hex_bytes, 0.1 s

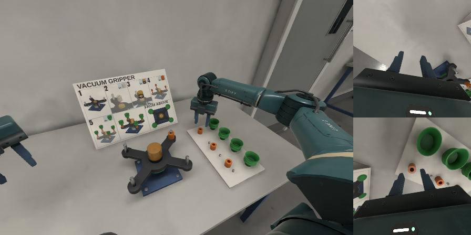R 121 425 523, 0 100 -1, 90 0 -44, 42. L -383 297 189, 0 100 0, 58 0 81, 44. Base. Camera 500, 0 60 80, 100 0 0

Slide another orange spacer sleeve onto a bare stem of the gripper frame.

7FD80388D8008008009D780080080080080080098C800800800
